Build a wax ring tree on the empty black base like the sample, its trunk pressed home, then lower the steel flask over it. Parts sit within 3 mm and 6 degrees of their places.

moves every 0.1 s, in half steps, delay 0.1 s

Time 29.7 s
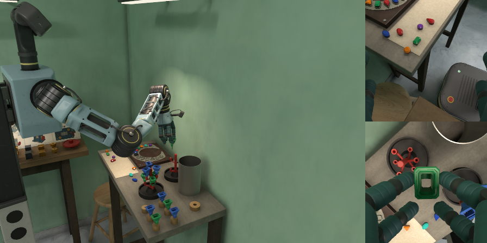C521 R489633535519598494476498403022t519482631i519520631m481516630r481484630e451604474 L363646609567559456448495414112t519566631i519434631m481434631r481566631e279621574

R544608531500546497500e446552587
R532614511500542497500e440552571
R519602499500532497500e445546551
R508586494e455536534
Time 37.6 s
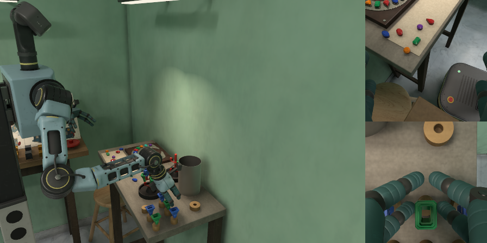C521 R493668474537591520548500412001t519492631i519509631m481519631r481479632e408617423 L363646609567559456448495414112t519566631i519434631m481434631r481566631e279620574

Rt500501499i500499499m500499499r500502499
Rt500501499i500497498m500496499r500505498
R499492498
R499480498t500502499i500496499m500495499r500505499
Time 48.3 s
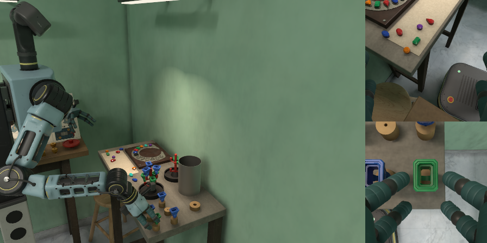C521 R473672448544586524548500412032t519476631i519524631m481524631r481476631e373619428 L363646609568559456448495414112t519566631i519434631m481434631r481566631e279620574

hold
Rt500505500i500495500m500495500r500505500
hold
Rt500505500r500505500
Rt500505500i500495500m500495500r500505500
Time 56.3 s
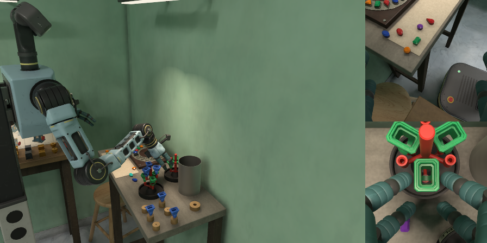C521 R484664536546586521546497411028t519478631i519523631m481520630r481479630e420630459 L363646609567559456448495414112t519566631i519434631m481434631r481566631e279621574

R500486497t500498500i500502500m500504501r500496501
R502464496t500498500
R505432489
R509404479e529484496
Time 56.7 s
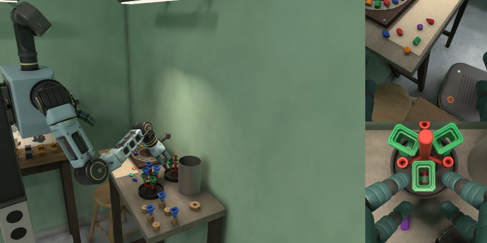C521 R484660535546586521546497411032t519476631i519524631m481524631r481476631e421630459 L363646609567559456448495414112t519566631i519434631m481434631r481566631e279621574

R516388460
R518386439
R522396416
R522412396
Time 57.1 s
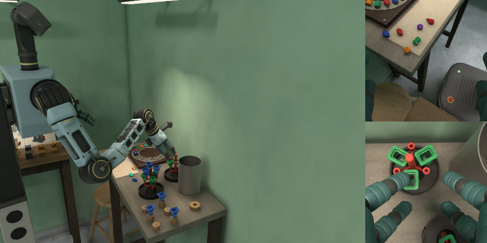C521 R487642527546586522547498412032t519476631i519525631m481524631r481476631e426627455 L363646609567559456448495415112t519566631i519434631m481434631r481566631e279621574

R522432382
R519452371
R518472365500500500500
R515490362503500493500
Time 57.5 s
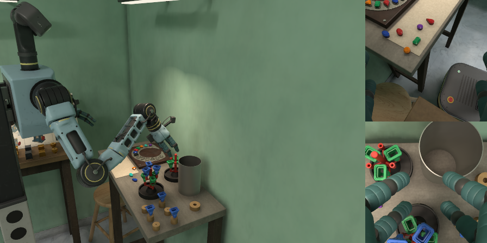C521 R490633508546586522547498412032t519476631i519525631m481524631r481476631e424624444 L363646609567559456448495415112t519566631i519434631m481434631r481566631e279621574

R515508362506500488500
R515524362510500483500
R515538365511500480500e380498440
R513554369512500479500
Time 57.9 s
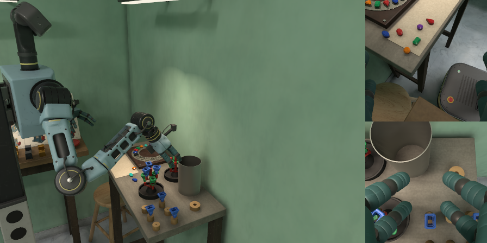C521 R493635487552581528548500412032t519476631i519525631m481524631r481476631e408624432 L363646609567559456448495415112t519566631i519434631m481434631r481566631e279621574

R512568374511500478500
R511582384511500478500
R511592397509500479500
R510598417509502481500
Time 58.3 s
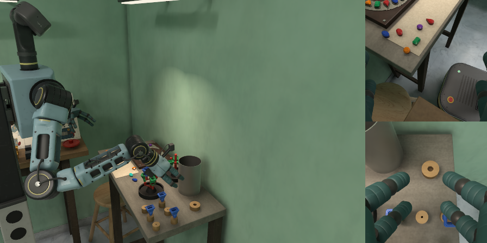C521 R496647468560572534549500413032t519476631i519525631m481524631r481476631e391623428 L363646609568559456448495415112t519566631i519434631m481434631r481566631e279620574

R506592439507502485500
R503580463
R502558482
hold
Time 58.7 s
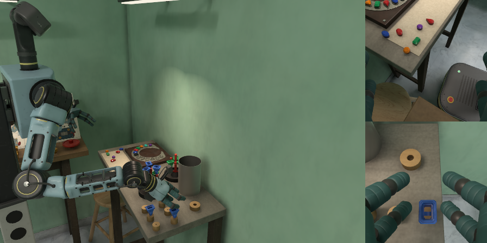C521 R497661460565567536548500412032t519476631i519525631m481524631r481476631e385624430 L363646609567559456448495414112t519566631i519434631m481434631r481566631e279620574

R499514498500500500500
hold
hold
hold
hold
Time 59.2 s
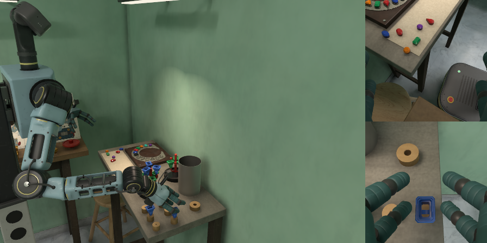C521 R497662460565567536548500412032t519476631i519525631m481524631r481476631e385624430 L363646609567559456448495414112t519566631i519434631m481434631r481566631e279620574

hold
hold
R501500502
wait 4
R498506501
R498512501
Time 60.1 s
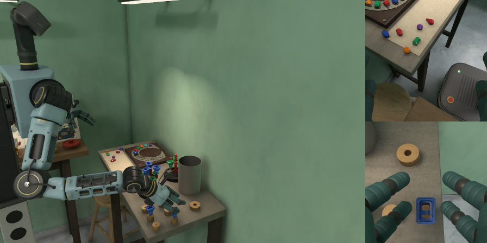C521 R497663460565567536548500412032t519476631i519525631m481524631r481476631e385624430 L363646609567559456448495414112t519566631i519434631m481434631r481566631e279620574

R498518501
R500516500
R500512500
Rt500505500i500495500m500495500r500506500
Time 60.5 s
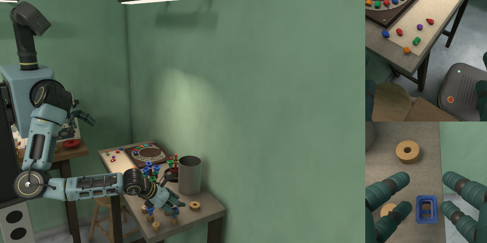C521 R497665461565567536548500412032t519476631i519525631m481524631r481476631e385625431 L363646609567559456448495414112t519566631i519434631m481434631r481566631e279620574

R500504500
R500504500
Rt500505500i500495500m500495500r500506500
Rt500505500i500495500m500495500r500503500
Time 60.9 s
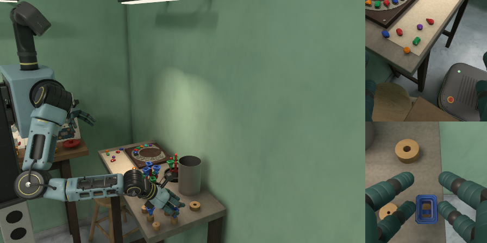C521 R497666461565567536548500412022t519481631i519520631m481520631r481481631e386625431 L363646609567559456448495414112t519566631i519434631m481434631r481566631e279620574

Rm500501500r500501500
Rt500505500i500495500m500501499r500500499
Rt500505500i500495500
hold
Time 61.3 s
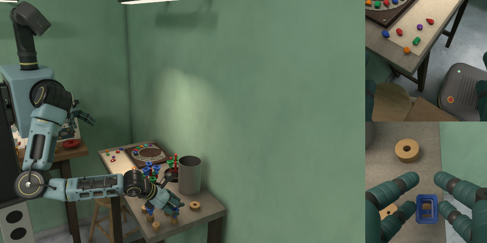C521 R497666461565567536548500412010t519487631i519514631m481521631r481481631e386625431 L363646609567559456448495414112t519566631i519434631m481434631r481566631e279620574

Rt500505500i500495500
Rt500505500i500495500m500501500
Rt500505500i500495500
Rt500504500i500495500
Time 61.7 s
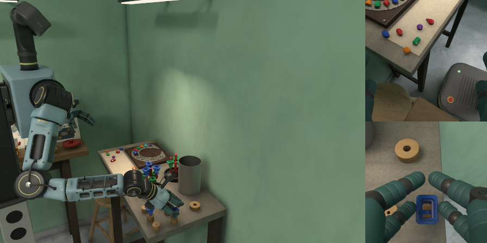C521 R497666461565567536548500412000t519493631i519509631m481521631r481481631e386625431 L363646609567559456448495414112t519566631i519434631m481434631r481566631e279620574

Rt500503500i500495500
Rt500502499i500497498m500496499r500504499
Rt500502499i500496498r500505499
R499490498t500503499
R499476498
R498452501
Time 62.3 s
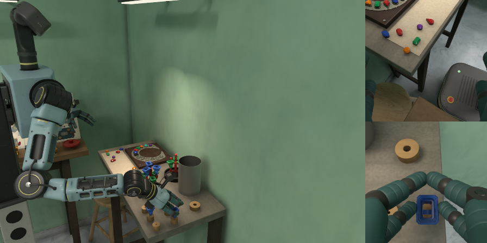C521 R497666461565567536548500412000t519494631i519507631m481521630r481482631e385625431 L363646609567559456448495414112t519566631i519434631m481434631r481566631e279620574

R500430503
R500406514e508490484
R503390532e518492485
R505386555e533498491
